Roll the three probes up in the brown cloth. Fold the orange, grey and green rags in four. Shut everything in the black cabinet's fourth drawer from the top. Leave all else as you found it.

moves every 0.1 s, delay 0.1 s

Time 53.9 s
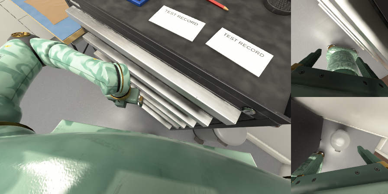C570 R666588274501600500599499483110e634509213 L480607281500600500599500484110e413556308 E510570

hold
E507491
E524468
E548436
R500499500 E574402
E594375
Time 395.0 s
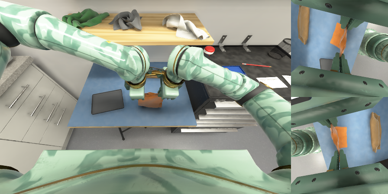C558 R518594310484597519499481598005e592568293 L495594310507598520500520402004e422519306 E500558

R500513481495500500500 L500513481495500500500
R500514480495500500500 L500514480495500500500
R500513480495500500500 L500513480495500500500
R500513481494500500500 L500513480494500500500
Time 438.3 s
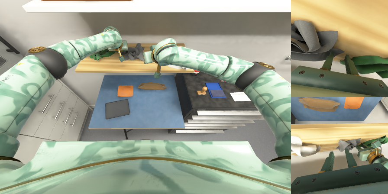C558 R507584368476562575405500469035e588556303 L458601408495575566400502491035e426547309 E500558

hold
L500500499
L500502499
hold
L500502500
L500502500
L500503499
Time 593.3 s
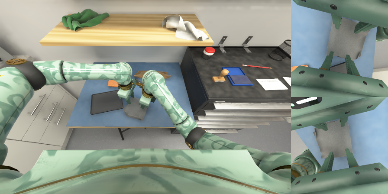C558 R499627317481598504534503594038e552603266 L478626325505600495466497406038e411552302 E500558

R506502513 L505502513
R503501507 L503501507500500500500
R501500502500501501500
hold
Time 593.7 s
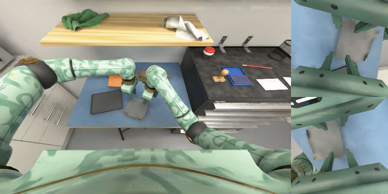C558 R501628323480598501534506594038e553601269 L480628331504600492466494406038e417553303 E500558

R500500500500500500500
R500500500
hold
R499499499 L500500499
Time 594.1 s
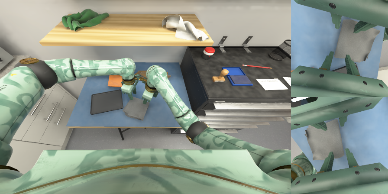C558 R502628323480598501535506594038e553601270 L480628331504600493466495406038e417553303 E500558

R499502497 L499503498499500500500
R499505495499500500500 L499506497
R499509494498500501500 L499509497498500501500
R499512495 L499512497
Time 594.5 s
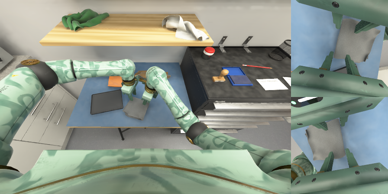C558 R501629322480598500535507594038e553601269 L480630330504600491466493406038e417553303 E500558

R500514497 L500513497499500500500
R500513499 L500513498
R500511499 L500511500
R500508499 L500507500
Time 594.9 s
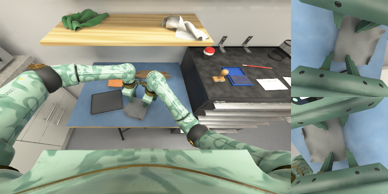C558 R501635321479598499535508593038e554602267 L480635330504599490466492406038e418557302 E500558

R500504499 L501503499
L500501500
L500500500
hold
hold
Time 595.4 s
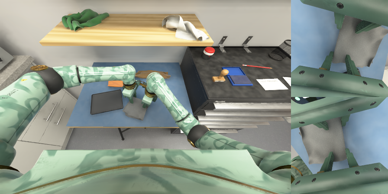C558 R501637321479598500535508594038e555603266 L480637330504599490466492406038e418558302 E500558

R500500500
R500501500 L500501500
R500502500
R500502499 L500502499
R500502499
